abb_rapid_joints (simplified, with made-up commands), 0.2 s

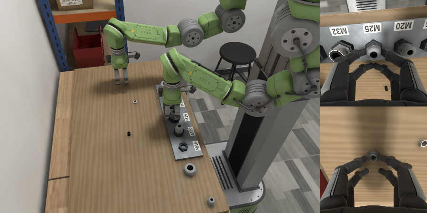R joints 0 -3 62 46 132 131 42, 539 -197 49, 0 0 -100, 0 100 0, 25, tips 18 -21 147, 18 20 147, -18 20 147, -18 -20 147. L joints -26 -35 67 81 61 -149 -8, 366 59 58, 0 0 -100, 10 100 0, 27, tips 18 21 146, 18 -22 146, -18 -6 141, -18 6 141. Torso joints 767. Base. Camera 547 740 832, -14 -68 -72, -98 19 1
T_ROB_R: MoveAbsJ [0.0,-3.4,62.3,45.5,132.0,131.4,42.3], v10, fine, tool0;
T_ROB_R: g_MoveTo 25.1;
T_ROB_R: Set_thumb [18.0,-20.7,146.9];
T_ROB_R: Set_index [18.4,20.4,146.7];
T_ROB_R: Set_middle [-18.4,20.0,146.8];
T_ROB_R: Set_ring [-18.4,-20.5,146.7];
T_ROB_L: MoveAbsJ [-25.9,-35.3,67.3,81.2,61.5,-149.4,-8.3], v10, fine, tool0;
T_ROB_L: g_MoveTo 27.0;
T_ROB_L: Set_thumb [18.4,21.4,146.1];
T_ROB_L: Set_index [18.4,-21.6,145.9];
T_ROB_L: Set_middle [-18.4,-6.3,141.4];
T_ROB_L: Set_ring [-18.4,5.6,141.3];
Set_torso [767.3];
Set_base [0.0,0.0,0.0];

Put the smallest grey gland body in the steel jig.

T_ROB_R: MoveAbsJ [0.0,-3.3,61.2,45.9,132.8,130.3,43.1], v30, fine, tool0;
T_ROB_R: g_MoveTo 24.8;
T_ROB_R: Set_thumb [18.0,-20.9,146.9];
T_ROB_R: Set_index [18.4,21.1,146.4];
T_ROB_R: Set_middle [-18.4,19.8,146.7];
T_ROB_R: Set_ring [-18.4,-19.8,146.5];
T_ROB_L: MoveAbsJ [-27.0,-34.2,65.4,82.0,61.2,-149.1,-26.5], v40, fine, tool0;
T_ROB_L: g_MoveTo 12.4;
T_ROB_L: Set_thumb [18.2,4.4,140.1];
T_ROB_L: Set_index [18.4,2.7,137.0];
T_ROB_L: Set_middle [-18.4,0.5,138.5];
T_ROB_L: Set_ring [-18.4,-1.3,138.2];
Set_torso [768.8];
Set_base [0.2,0.1,0.0];
